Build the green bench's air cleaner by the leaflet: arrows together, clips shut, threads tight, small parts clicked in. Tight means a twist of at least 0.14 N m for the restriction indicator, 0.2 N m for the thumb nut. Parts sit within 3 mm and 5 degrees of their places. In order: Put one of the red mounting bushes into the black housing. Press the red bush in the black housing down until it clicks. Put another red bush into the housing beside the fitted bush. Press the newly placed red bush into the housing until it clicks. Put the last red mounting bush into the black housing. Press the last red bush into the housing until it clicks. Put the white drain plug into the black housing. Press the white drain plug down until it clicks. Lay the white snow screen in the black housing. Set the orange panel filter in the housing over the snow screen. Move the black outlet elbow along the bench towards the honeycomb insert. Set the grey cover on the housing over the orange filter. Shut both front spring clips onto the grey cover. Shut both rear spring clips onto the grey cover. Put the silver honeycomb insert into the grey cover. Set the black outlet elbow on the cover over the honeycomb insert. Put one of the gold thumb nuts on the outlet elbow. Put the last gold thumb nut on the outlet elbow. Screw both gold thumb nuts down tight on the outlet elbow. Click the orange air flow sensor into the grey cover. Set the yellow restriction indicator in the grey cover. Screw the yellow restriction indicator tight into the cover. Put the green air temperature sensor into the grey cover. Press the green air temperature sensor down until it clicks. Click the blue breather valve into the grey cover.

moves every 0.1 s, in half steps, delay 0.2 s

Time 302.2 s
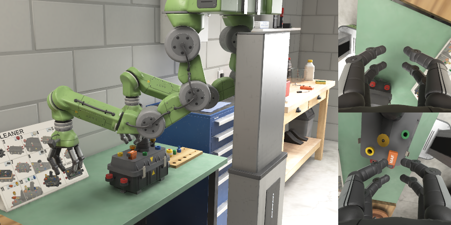C513 R463612627500600500596500472024t519480647i518520647m482520646r482481646e535569637 L408622564500600500404500529032t518524646i518476647m482476647r482524647e483577561

R560484621500476497500
R547498631501476496500e535494518 Le499498501
R540508633503474497500e521500515
R538518633503472497500e509510517 Le500496500
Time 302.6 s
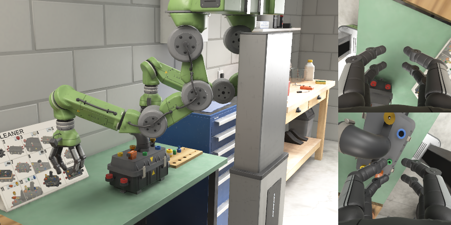C513 R478605648499600499599501488026t519479647i518521647m482521646r482480647e551565642 L409622564500600500404500529032t518524646i518476647m482476647r482524647e483577561

R535524633503472500500e497514520 Le500496500
R535534633503472500500
R532544630503472500500
R529552630501472499500
